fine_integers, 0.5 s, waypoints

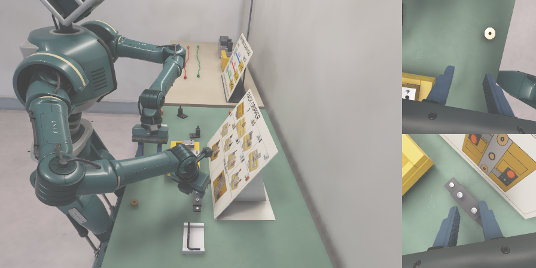R 454 -253 51, 21 37 -90, 86 -51 -1, 30. L 297 -182 108, -5 -30 -95, -100 2 4, 45. Base. Camera 435 -957 705, 3 85 -53, 100 -1 5
45380,-25323,5117,-24904,-14076,-5487,2980,29673,-18209,10825,20266,-20551,2645,4458,0,0,0

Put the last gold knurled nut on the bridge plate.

45382,-25354,5133,-24900,-14074,-5494,2980,26199,-24811,4436,16909,-20924,4950,4458,0,1,0
